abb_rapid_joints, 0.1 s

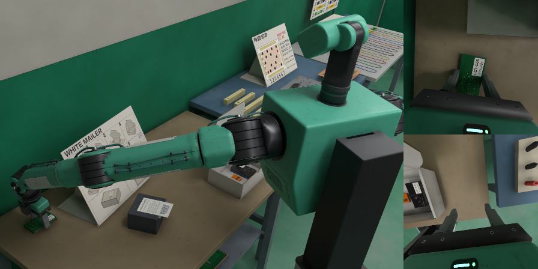R joints 60 51 -74 93 69 -75 10, 624 -311 141, 12 6 -99, 51 -86 0, 67. L joints 52 63 -85 37 117 -59 -96, 514 751 19, 10 -15 -98, -85 -53 0, 55. Torso joints 774. Base. Camera -763 811 1152, 76 -39 -52, -41 -91 9
T_ROB_R: MoveAbsJ [59.6,50.9,-74.3,92.6,69.2,-74.7,9.8], vmax, fine, tool0;
T_ROB_R: g_MoveTo 67.2;
T_ROB_L: MoveAbsJ [51.8,63.3,-85.3,37.0,116.8,-59.0,-95.6], vmax, fine, tool0;
T_ROB_L: g_MoveTo 55.2;
Set_torso [774.0];
Set_base [0.0,0.0,0.0];

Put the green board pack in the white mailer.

T_ROB_R: MoveAbsJ [59.6,51.0,-74.3,92.7,69.2,-74.7,9.8], vmax, fine, tool0;
T_ROB_L: MoveAbsJ [55.3,68.7,-85.1,45.4,113.1,-61.0,-90.6], vmax, fine, tool0;
T_ROB_L: g_MoveTo 46.1;
